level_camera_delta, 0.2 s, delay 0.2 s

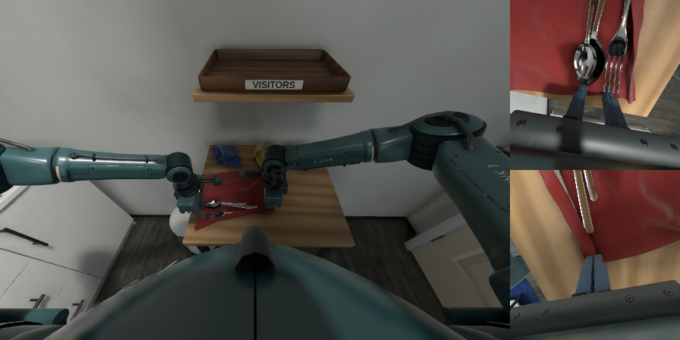R 50 508 302, 0 100 0, -3 0 100, 2. L -188 521 289, 1 100 0, 0 0 -100, 25. Base. Head 0 48. Camera 537, 0 74 67, 100 0 0

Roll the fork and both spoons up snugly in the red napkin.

R500500500500500500501 L514500501500500500500 B500500500 E501500
